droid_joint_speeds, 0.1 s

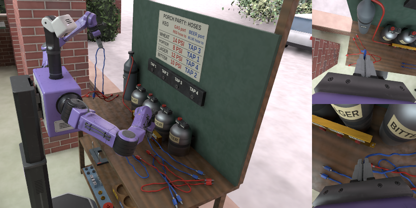R joints 69 65 97 119 46 73 7, 506 -197 116, 36 21 -91, 51 -86 0, 6. L joints 157 77 59 88 50 134 -40, 460 501 472, 34 0 -94, 0 -100 0, 6. Torso joints 758. Base. Camera -166 -1292 984, 48 75 -45, 86 -50 8

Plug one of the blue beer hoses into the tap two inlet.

[-0.31, -0.21, -0.07, -0.06, -0.39, -0.15, 0.31, 1.00, 0.00, 0.00, 0.00, 0.00, 0.00, 0.00, 0.00, 1.00, -0.001, 0.000, 0.000, 0.00]
